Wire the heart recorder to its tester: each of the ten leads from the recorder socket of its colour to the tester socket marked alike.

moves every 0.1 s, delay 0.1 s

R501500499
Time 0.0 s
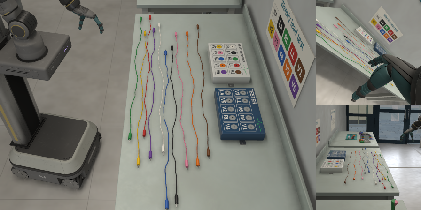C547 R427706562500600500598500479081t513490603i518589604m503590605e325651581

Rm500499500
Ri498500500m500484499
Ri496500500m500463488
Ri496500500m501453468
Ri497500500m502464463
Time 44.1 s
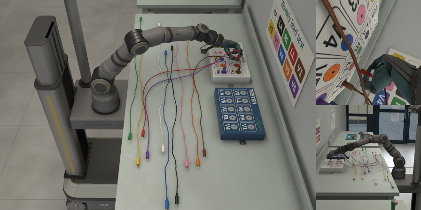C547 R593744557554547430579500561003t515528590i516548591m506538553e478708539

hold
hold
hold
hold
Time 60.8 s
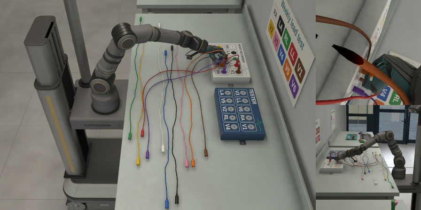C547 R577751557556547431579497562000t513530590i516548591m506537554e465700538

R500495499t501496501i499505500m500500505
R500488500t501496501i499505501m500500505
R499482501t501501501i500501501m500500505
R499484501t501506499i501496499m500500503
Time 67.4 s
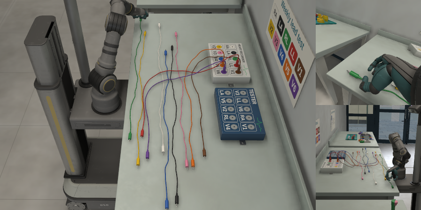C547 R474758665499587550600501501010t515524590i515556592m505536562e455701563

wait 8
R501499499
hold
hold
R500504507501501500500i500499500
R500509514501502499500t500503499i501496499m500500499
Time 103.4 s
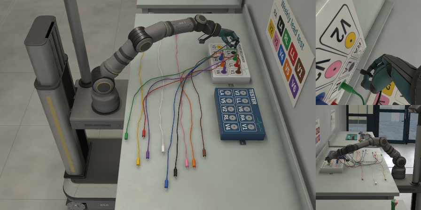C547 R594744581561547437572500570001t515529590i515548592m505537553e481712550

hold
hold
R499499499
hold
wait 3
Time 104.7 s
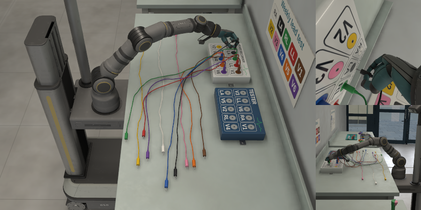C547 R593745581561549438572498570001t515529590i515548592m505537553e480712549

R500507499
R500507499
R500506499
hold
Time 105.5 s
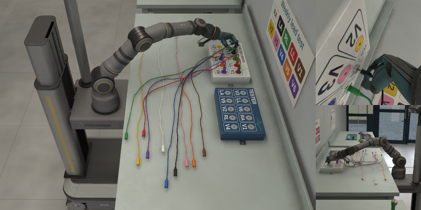C547 R593748581561549438572497569001t514529590i515548591m505537553e481712549

R500507499t503521486i505481485
R501509499i505480485
R501509498t504521487
R501508498
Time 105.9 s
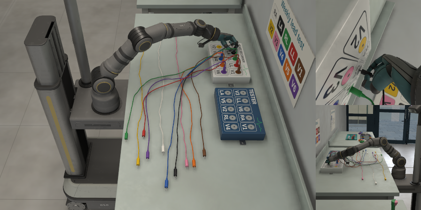C547 R593750581562549439572497570001t513530590i515548592m505537553e481712550

R501508498
hold
hold
hold
hold
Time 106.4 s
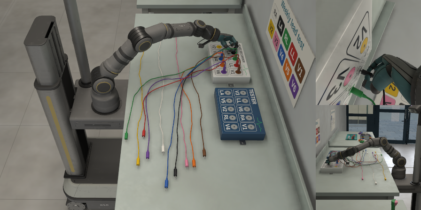C547 R593750581562549439572497570000t512530590i515548592m505537553e481712550

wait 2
R501503499t502511494i502488493
R501500499t500501500i500499500
R501498499t500499500i499501500
R500494498t500498500
R500487498t500498500i499502500
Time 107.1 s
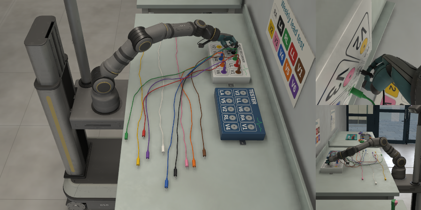C547 R593750581561550439572497569004t512527590i515550592m505537553e481712550

R500481499t500501500i500499500
R500484500
hold
Rt501502500i500501500m500499503
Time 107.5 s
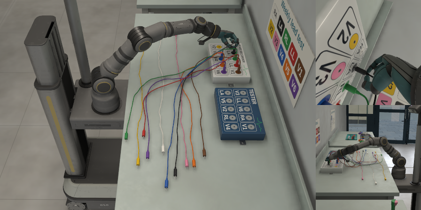C547 R593745581561549438572497569002t512528590i515549592m505537553e480712549

Rt502501500m500500505
Rm500500505
Rm500500505
Rm500500502
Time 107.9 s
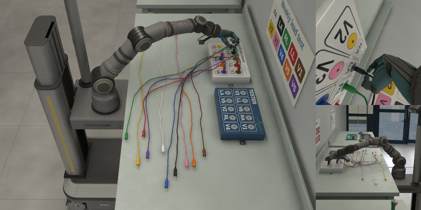C547 R593745581561549438572497569002t514529590i515550592m505537559e480712549

Rm500500502
R500501499t501501500i500497499m500500503
R500502499t502508496i502491495m500500501
R500503499t502515492i503485491m500500498
R500504499t503518489i504485489
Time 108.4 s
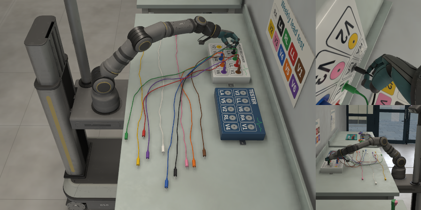C547 R593745581561549438572497569000t515532589i516546590m505537560e480712549

R501506499t502513493i502488493m500500497
R501508499t502511495i502490495m500500497
R502510498t502510495i502491495
R501512499t502508496i501492496m500500497
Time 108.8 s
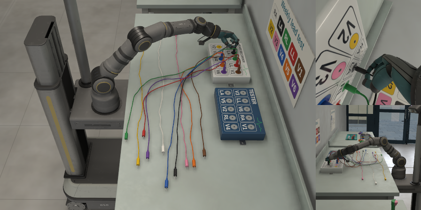C547 R593746581562549439572497569000t513533589i516546591m506537557e480712549

R502513499t502507497i501493497
Rt502505498i501494498m500500498
R502509499t502504498i501495498m500500498
Rt502503499i501496499
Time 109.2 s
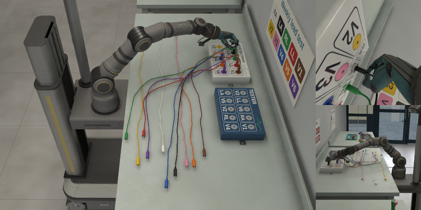C547 R593747581562549439572496570000t514532589i516546590m506537554e480712550

Ri501497499m500501498
Rm500501499
hold
Ri500496499
R501509499
R501504499t501501500i500499500m500499502
R500499499t501495501i500505501m500498506
R500498499t501491502i499508501m500499506
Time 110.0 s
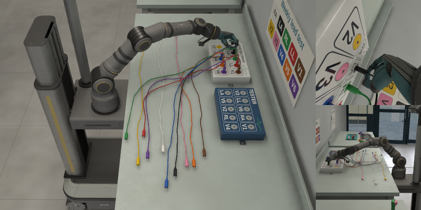C547 R593747581562549439572497570000t514532589i516547590m506537554e480712549

R499497500t501491502i499509501m500500505
R494489506t500494501m500501505
R486481514t500498499i500502500
R476473523503501501500t500500499
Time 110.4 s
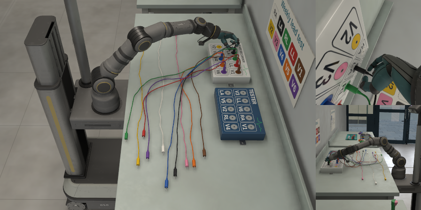C547 R592745582561550438572497570011t515523591i515556591m506537562e479711550

R468470528506503503500
R461475530514506507500
R457483530522508510500
R455493527527510512500
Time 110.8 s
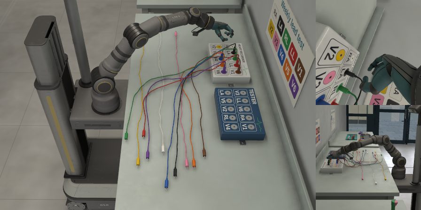C547 R582737590557557441574495567010t515524590i515556591m506537562e474707551

R456499524530511513500
R457502522530512513500
R458502521531512514500
R458503521531512514500
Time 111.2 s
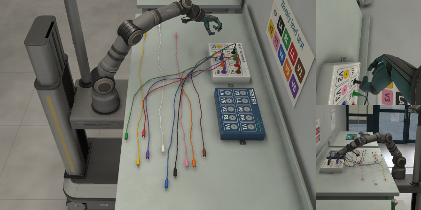C547 R565738600539583460584485552010t515524590i515556591m506537562e468703550

R458504520531512514500
R458504521530512513500
R458504520530512513500
R458504520530511514500
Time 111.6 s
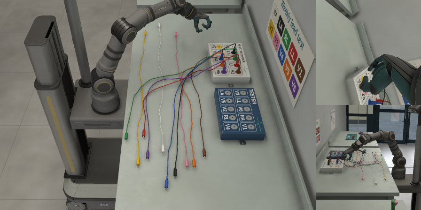C547 R553739607524596484592483537010t515524590i515556591m506537562e461699547

R458505520531511514500
R458505519531511514500
R457506520531512513500
R457509520530512513500
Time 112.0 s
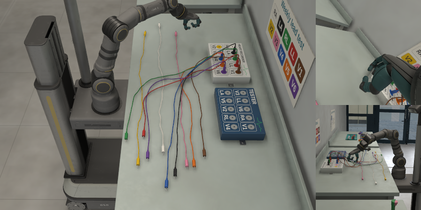C547 R539741614509598515597488520010t515524590i515556591m506537562e452695544

R459515522529511513500
R466527523524509511500
R475537522518506509500
R485539518511504505500
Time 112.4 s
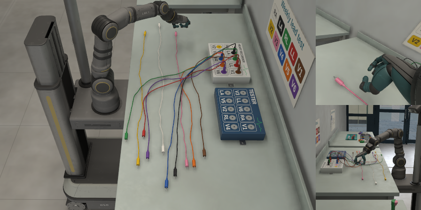C547 R526746623500590544600498506010t515524590i515556591m506537562e445694543

R493533513
R498523508
R500515505
hold
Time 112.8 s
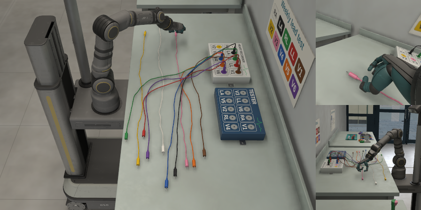C547 R523757628498587550600500503010t515524590i515556591m506537562e448694544

hold
R501501499
hold
hold
hold
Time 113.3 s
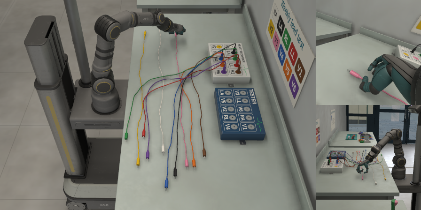C547 R523758628498587550600500503010t515524590i515556591m506537562e449695545

hold
R500505508500502500500t500501500i500499500
R500510515500503500500t500504499i500496499m500500499
R500516521500505500500t500501500i500499500m500499500
R501517520500505500500t500504499i500496499m500500499
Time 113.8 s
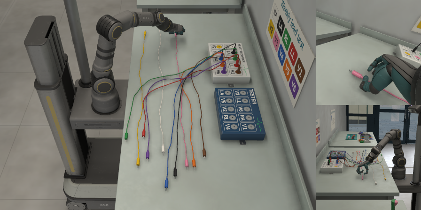C547 R523761631499587550600501500007t515526590i515553591m506537562e452696547

R501517515t500499500i500499500m500500501
R500515509t500502499i500497499m500500499e513505507
R500512503t500502501i500497501m500500501
Rt500503501i500496501
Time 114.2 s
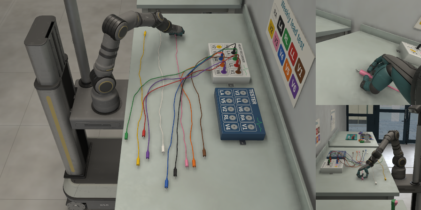C547 R523766636501587550600501497004t515527589i515551591m506537562e456697550

Ri500496501
Rt500500499i500499499
Rt500504497i501496497m500500498
Rt501508496i502493496m500500497
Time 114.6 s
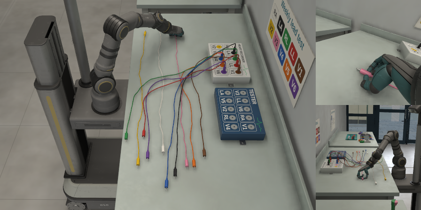C547 R523767636501587550600500497002t515528590i515549591m506537561e457697550

Ri501493496
Rt501508497i501492497m500500497
Rt501508497
R501500500m500500497
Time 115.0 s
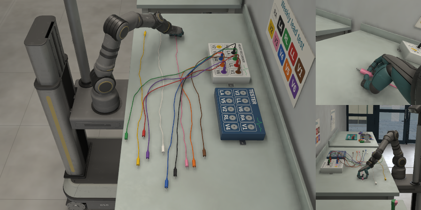C547 R523767636501587550600500497001t515529590i515548591m506537557e456697550

hold
Rm500500497
R501494499
R501483499
R503470497498499499500m500500498
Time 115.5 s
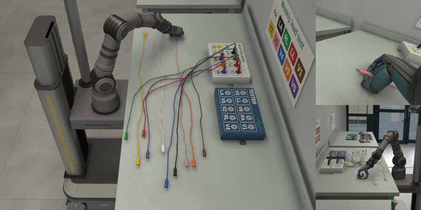C547 R523764636501587550600501497001t515529590i515548591m506537555e456697549

R506460493494498498500
R513460486487496496500
R521466477480493494500
R527474470474491492500
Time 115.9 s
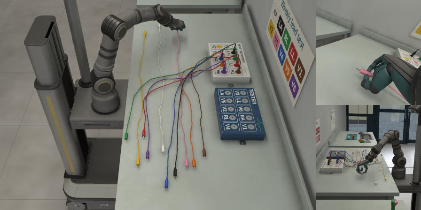C547 R526754632503592540600497501001t515529590i515548591m506537553e455696547

R530480467470489490500
R531483466469489490500
R531484466468489490500
R531485465468490490500
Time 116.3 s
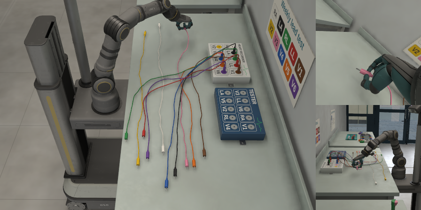C547 R536748621510599509598489516001t515529590i515548591m506537553e458698548

R531485466468489490500
R531485466469489490500
R531486466469489490500
R531486465469489489500
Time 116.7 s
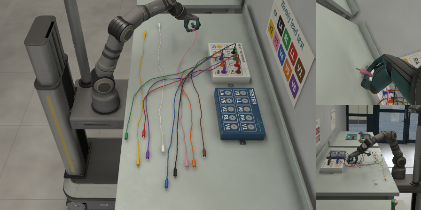C547 R548743607524593473593486534001t515529590i515548591m506537553e462699549

R530487465468490489500
R531487464468490489500
R531488465468490490500
R532492465470490491500
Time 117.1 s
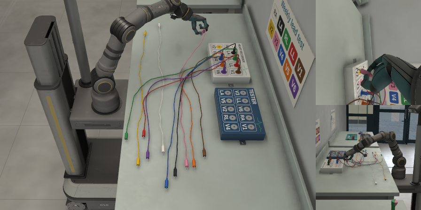C547 R557738597537578449588489547001t515529590i515548591m506537553e464700549

R533498467472490491500
R534506469476491492500
R534513473481493494500
R531517477486495495500
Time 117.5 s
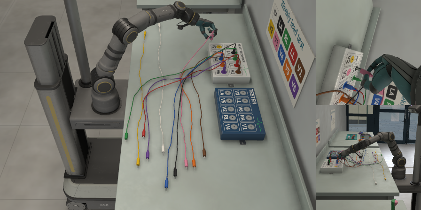C547 R570739586550555433581497558001t515529590i515548591m506537553e467702549

R526517482490496497500
R519514487493497497500
R513510492495498498500
R508506495
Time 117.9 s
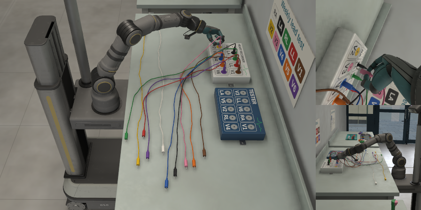C547 R576743582554548431579500561001t515529590i515548591m506537553e470704549

hold
hold
R500499499500500500500
hold
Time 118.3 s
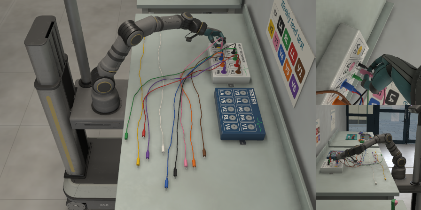C547 R577744581554547430579500561001t515529590i515548591m506537553e471704549

hold
hold
R500500499
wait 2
R500502498502500500500
R500504497503500500500
R500506497503500499500
R500507497
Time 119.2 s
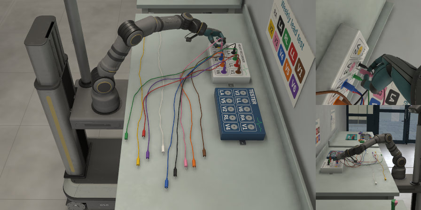C547 R577745581554548431579499561001t515529590i515548591m506537553e471704549

R500507498
R500507499
R500507499
R500506499
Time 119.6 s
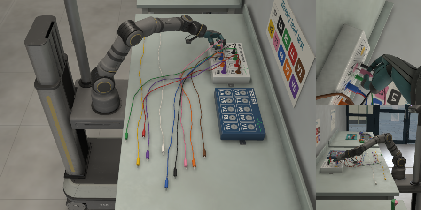C547 R577747581554548431579498561001t515529590i515548591m506537553e471704549

hold
Rt501507497i501494496m500501499
Rt501508497i501493496
R501501499i502492496
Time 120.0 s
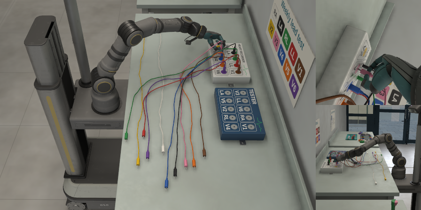C547 R576748581555548432579497561001t515529590i515548591m506537553e471704549

hold
hold
hold
hold
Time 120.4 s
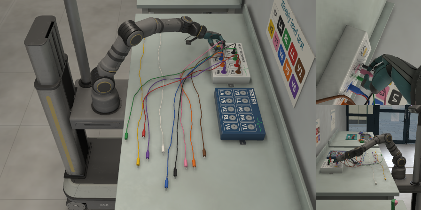C547 R577748581555548432579497561001t514529590i517549591m506538552e471704549

R500504499t502510495i501490494m500500501
R500506499t503517490i502484489
R500508498t504520487i502481485
R500507498t504520488i501479484
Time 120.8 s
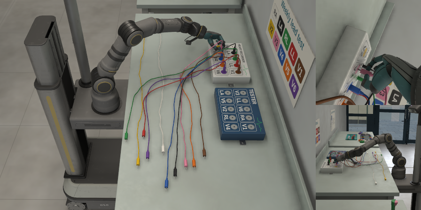C547 R577749581555548432579497561001t514530589i518549592m506538553e471704549

Rt505520488
R500504499t504516492i503484490
R500502499500500501500t501506497i501494497
R500499499t500499500i501500500
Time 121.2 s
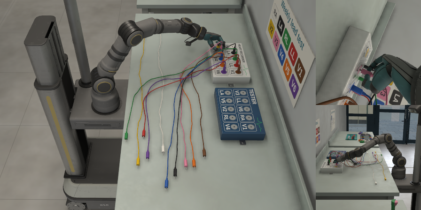C547 R577750580555548432579497561000t513530589i516548591m506538553e471704549

R501497499i500501500
R501494499t501498500i500502500
R500488500
R500483500t501501501i499499500m500499507
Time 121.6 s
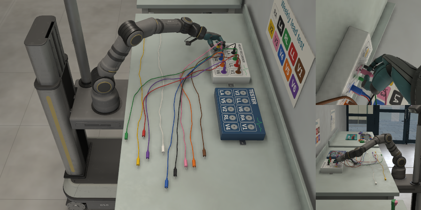C547 R577749581554549432579498561004t514528590i516551592m506538553e471704549

Rm499499509
Rt501506498i500494497m499499506
R500498500t500501500i500499500m500500502
Ri500501500m500500502
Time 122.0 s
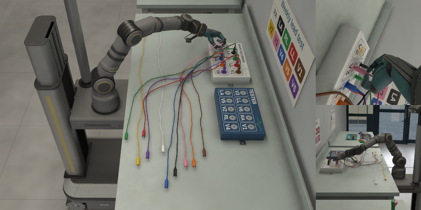C547 R577745581554549432579498561000t515530589i515548591m505536561e470704549

hold
Rt500499501
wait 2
R500501499t500502499i500499499
R500502499t501509496i501492496m500500498
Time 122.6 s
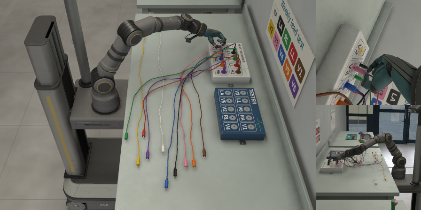C547 R576745581554549432579498561001t514529590i515550591m505536563e470704549

R501504498t500502499i500498500m500501500
R501505498t501508496i501493497m500500498
R501507498t503513492i503488493m500500497e504502497
R501509498
